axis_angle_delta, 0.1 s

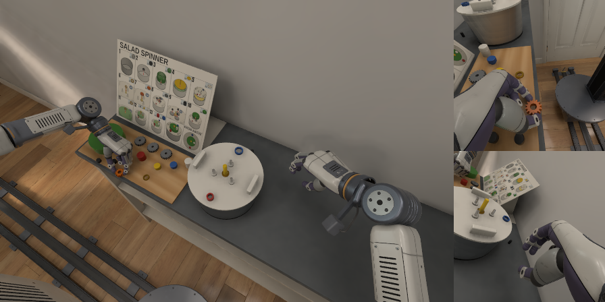R 579 -207 198, 17 30 -94, 47 81 35, 27, tips 15 26 124, 24 68 126, 6 68 125, -9 40 66, -21 39 60. L 409 349 23, -48 -13 -87, -26 96 0, 14, tips 16 -27 125, 15 -68 126, 6 -44 74, -10 -40 66, -21 -39 59. Base. Camera 241 -194 753, 47 29 -83, 49 -87 -2

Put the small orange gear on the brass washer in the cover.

right position: 0.0 0.0 0.0; gripper: 2.6; thumb: 0.0 -0.1 0.0; index: 0.0 0.0 0.0; middle: 0.0 0.0 0.0; ring: 0.0 0.0 0.0; little: 0.0 0.0 0.0
left position: 0.0 0.1 -0.1; rotation: 0.97 0.22 -0.09 0.2; gripper: 0.0; thumb: -0.1 -0.6 0.0; index: 0.0 0.6 0.0; middle: 0.0 -0.1 0.0; ring: 0.0 0.0 0.0; little: 0.1 0.0 0.0
base: 0.0 0.0 0.0
